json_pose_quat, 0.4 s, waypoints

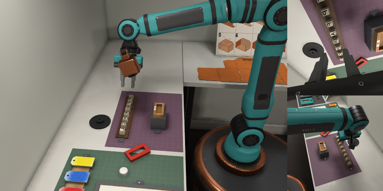R 600 213 146, -3 30 -95, -99 -13 -1, 32. Camera 258 1049 735, 25 -77 -58, -95 -30 -1
{"arm": {"position": [0.600, 0.213, 0.146], "rotation": [0.104, -0.744, 0.650, 0.112], "gripper": 0.032}}

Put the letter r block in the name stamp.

{"arm": {"position": [0.597, 0.230, 0.101], "rotation": [0.100, -0.764, 0.627, 0.115]}}
